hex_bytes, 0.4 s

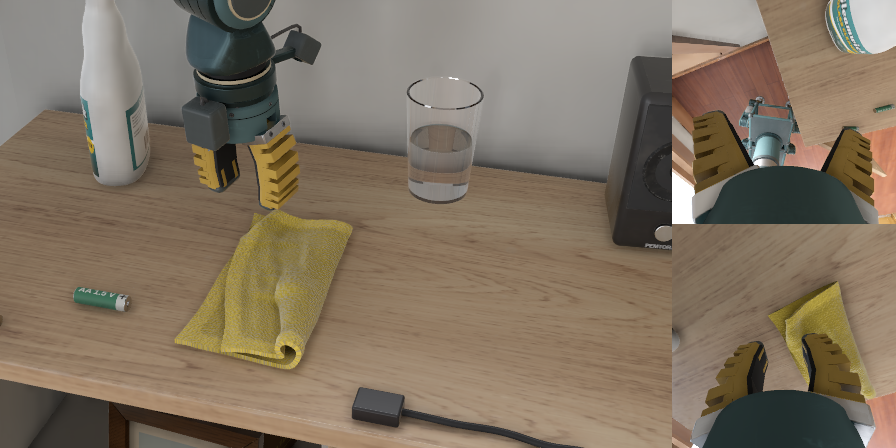R -78 426 719, 5 100 8, 85 0 -52, 40. L -398 292 836, 0 100 0, 74 0 -67, 87. Camera 1292, 0 55 84, 100 -1 0

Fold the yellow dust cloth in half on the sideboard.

527A0777D8527ED39C70D8017FA800800800800009
